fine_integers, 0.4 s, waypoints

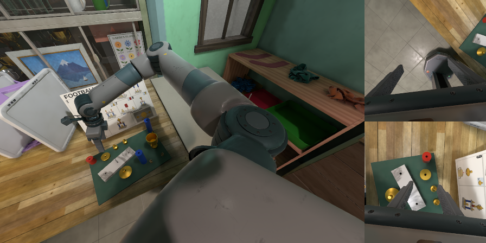R 629 -88 147, 14 20 -97, 80 -60 -1, 68. L 410 367 395, 0 0 -100, 37 -93 0, 128. Base. Head -55 50. Camera 100 -61 713, 37 -53 -76, -82 -57 0
62908,-8791,14735,-26907,-13412,-3335,6831,41022,36701,39471,-30843,-5965,32,12800,0,0,0,-9617,8672

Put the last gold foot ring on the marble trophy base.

65225,-5472,5723,-26887,-13400,-3453,6831,41029,36658,39497,-30901,-5841,-32,12800,3,22,6,-9608,8672
